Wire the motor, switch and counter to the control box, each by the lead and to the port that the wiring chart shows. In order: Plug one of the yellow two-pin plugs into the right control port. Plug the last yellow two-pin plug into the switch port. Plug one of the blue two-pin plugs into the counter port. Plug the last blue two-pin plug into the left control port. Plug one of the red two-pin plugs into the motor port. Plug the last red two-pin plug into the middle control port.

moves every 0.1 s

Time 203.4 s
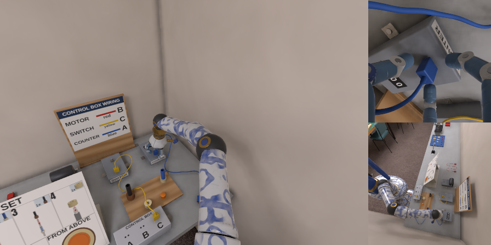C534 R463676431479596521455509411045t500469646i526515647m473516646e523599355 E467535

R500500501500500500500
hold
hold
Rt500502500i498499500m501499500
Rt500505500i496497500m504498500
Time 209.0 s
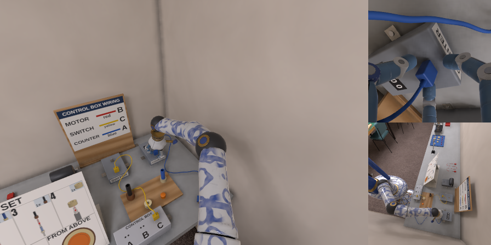C534 R463676431484595526455516412037t500474646i523513646m476513647e522596354 E467535

Rm501500500
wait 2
R500497499t500496500i504502500m497502500
R501493499
R502486498
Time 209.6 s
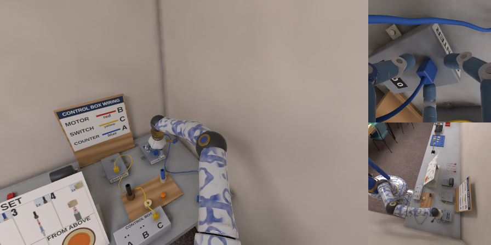C534 R463675430484595526455516412043t500470646i525514646m474515647e523595353 E467535

R502479496i502501500e507491496
R503470495
R503462495
R502454496
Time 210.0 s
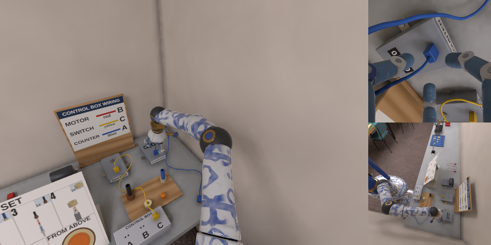C534 R464663429484595526455516412044t500470646i526515646m474515647e525589351 E467535

R502450497
R503451497499502501500
R503457496497504501500
R506470493494508501500
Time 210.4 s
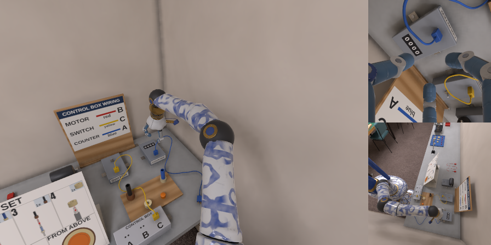C534 R465641427484596525451514414045t500470646i527515646m474515647e524581347 E467535

R510484489492513502500
R514497486490518502500e505497498
R516505483488521501500e506501500
R516511482487522500500
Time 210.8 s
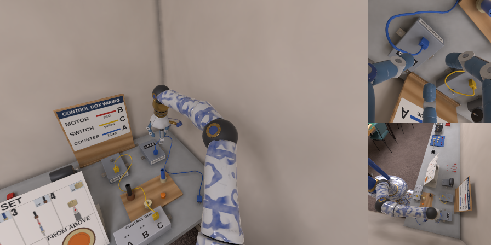C534 R472641420487598514429500430045t500470646i527515646m474515647e526578345 E467535

R517511482487523499500
R518511481487523499500
R517511481487523498500
R517511482488523497500
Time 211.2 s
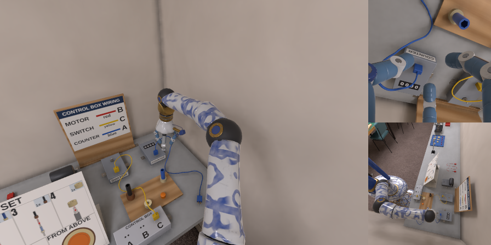C534 R479646412491600499409492459045t500470646i527515646m474515647e529578345 E467535

R516510482488523496500
R517510482488523496500
R517511482489523495500
R517511482489523494500
